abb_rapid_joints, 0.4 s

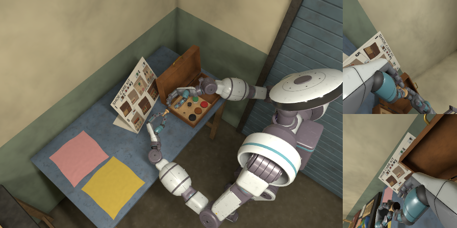R joints 23 34 -28 116 56 -38 82, 616 -6 227, 6 99 -14, 93 -10 -34, 40, tips 21 28 153, 29 88 154, 6 88 154. L joints 15 23 -11 97 121 -43 -2, 622 88 211, -6 -99 12, -99 4 -12, 2, tips 21 -47 153, 30 -70 154, 6 -68 155. Torso joints 553. Base. Camera 105 748 1608, 30 -43 -85, -83 -56 0
T_ROB_R: MoveAbsJ [22.7,33.6,-27.5,115.7,56.3,-37.9,82.2], vmax, fine, tool0;
T_ROB_R: g_MoveTo 39.6;
T_ROB_R: Set_thumb [21.4,28.0,152.8];
T_ROB_R: Set_index [29.5,88.3,154.4];
T_ROB_R: Set_middle [5.6,87.7,154.1];
T_ROB_L: MoveAbsJ [15.1,23.2,-10.9,97.3,121.0,-42.6,-2.0], vmax, fine, tool0;
T_ROB_L: g_MoveTo 2.2;
T_ROB_L: Set_thumb [21.5,-46.7,153.3];
T_ROB_L: Set_index [30.3,-70.2,154.4];
T_ROB_L: Set_middle [5.8,-68.2,155.1];
Set_torso [553.1];
Set_base [0.0,0.0,0.0];

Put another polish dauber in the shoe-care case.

T_ROB_R: MoveAbsJ [22.5,33.3,-27.5,115.4,56.9,-37.0,81.9], vmax, fine, tool0;
T_ROB_R: g_MoveTo 39.7;
T_ROB_R: Set_thumb [21.5,27.8,152.8];
T_ROB_R: Set_index [29.5,87.8,154.4];
T_ROB_R: Set_middle [5.7,87.9,154.2];
T_ROB_L: MoveAbsJ [15.0,22.9,-10.7,97.1,121.3,-42.9,-2.2], vmax, fine, tool0;
T_ROB_L: g_MoveTo 0.0;
T_ROB_L: Set_thumb [21.6,-54.9,151.0];
T_ROB_L: Set_index [29.8,-64.3,152.5];
T_ROB_L: Set_middle [5.5,-65.2,153.4];
Set_base [0.0,-0.1,0.0];
